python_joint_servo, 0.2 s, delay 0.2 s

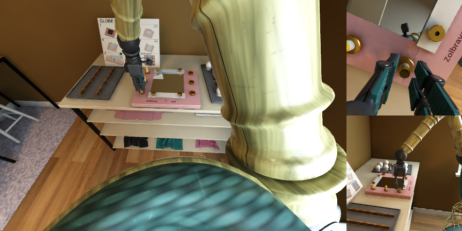R joints 149 -13 11 105 9 -42 114, 704 -31 79, 1 0 -100, -97 25 -1, 28. Torso joints 460. Base. Head -19 52. Camera 122 -24 521, 58 -20 -79, -33 -95 0
arm.servo_j([2.605, -0.233, 0.185, 1.840, 0.155, -0.725, 1.992])
arm.gripper.move(0.028)
torso.move(0.460)
base.move(0.000, 0.000, 0.000)
head.move(-0.333, 0.913)

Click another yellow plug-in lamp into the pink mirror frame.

arm.servo_j([2.676, -0.156, 0.129, 1.886, 0.119, -0.767, 1.929])
base.move(0.000, 0.000, 0.001)
head.move(-0.332, 0.913)
